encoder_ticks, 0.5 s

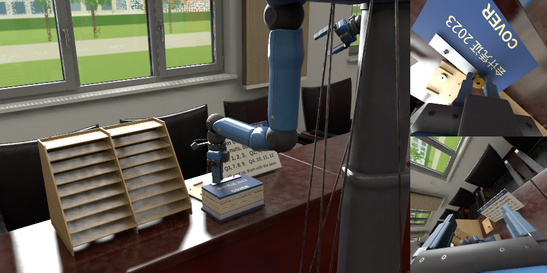R joints 4 32 121 50 -105 -150, 589 -87 1356, 49 70 -51, 25 -68 -69, 94. L joints 35 -6 99 0 -93 -150, 341 397 883, 0 0 -100, -91 43 0, 25. Torso joints 825. Base. Camera -1108 517 1509, 95 -5 -30, -6 -100 -3
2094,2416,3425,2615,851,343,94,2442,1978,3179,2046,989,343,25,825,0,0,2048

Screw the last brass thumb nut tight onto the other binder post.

2094,2416,3426,2616,851,343,94,2442,1977,3204,2046,966,345,38,825,0,0,2048
